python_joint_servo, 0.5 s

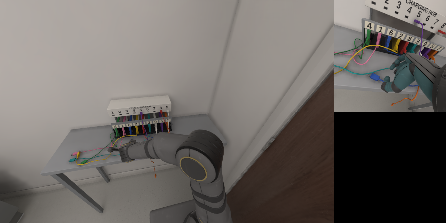R joints -12 16 33 117 -75 34 134, 453 277 920, 18 38 -91, 91 -41 0, 13, tips 14 21 90, 14 57 91, 5 37 63. Torso joints 495. Base. Camera 25 141 1483, 79 -17 -59, -21 -98 0
arm.servo_j([-0.217, 0.274, 0.570, 2.048, -1.308, 0.589, 2.341])
arm.gripper.move(0.013)
arm.move_thumb(0.014, 0.021, 0.090)
arm.move_index(0.014, 0.057, 0.091)
arm.move_middle(0.005, 0.037, 0.063)
torso.move(0.495)
base.move(0.000, 0.000, 0.000)

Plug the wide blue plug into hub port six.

arm.servo_j([-0.303, 0.453, 0.509, 1.983, -1.543, 0.591, 2.545])
arm.gripper.move(0.014)
arm.move_middle(0.005, 0.036, 0.062)
